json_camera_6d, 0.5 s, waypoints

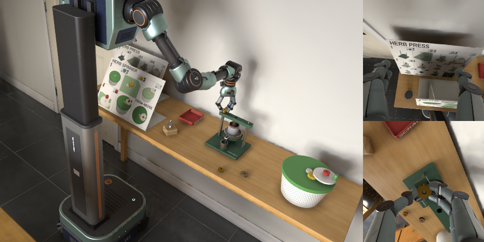R 230 -63 1742, -10 83 55, 91 -14 39, 19, tips 0 -19 145, 12 18 146, -12 17 146. L -339 -515 1970, 19 51 84, 82 38 -43, 126, tips 0 75 145, 12 -74 147, -12 -74 147. Base. Camera 1862, 10 -83 -55
{"right": {"position": [0.230, -0.063, 1.742], "rotation": [-0.400, -0.541, 0.740, 0.911, -0.144, 0.388], "gripper": 0.019, "thumb": [0.000, -0.019, 0.145], "index": [0.012, 0.018, 0.146], "middle": [-0.012, 0.017, 0.146]}, "left": {"position": [-0.339, -0.515, 1.970], "rotation": [0.539, -0.768, 0.344, 0.819, 0.385, -0.425], "gripper": 0.126, "thumb": [0.000, 0.075, 0.145], "index": [0.012, -0.074, 0.147], "middle": [-0.012, -0.074, 0.147]}, "base": [0.000, 0.000, 0.000]}

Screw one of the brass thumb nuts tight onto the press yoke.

{"right": {"position": [0.230, -0.063, 1.743], "rotation": [-0.300, -0.557, 0.775, 0.948, -0.084, 0.307], "gripper": 0.004, "thumb": [0.000, 0.016, 0.125], "index": [0.012, -0.010, 0.133], "middle": [-0.012, -0.009, 0.134]}, "left": {"position": [-0.339, -0.515, 1.971], "rotation": [0.540, -0.768, 0.345, 0.819, 0.385, -0.425], "gripper": 0.126, "thumb": [0.000, 0.075, 0.145], "index": [0.012, -0.074, 0.147], "middle": [-0.012, -0.074, 0.147]}, "base": [0.000, 0.000, 0.000]}
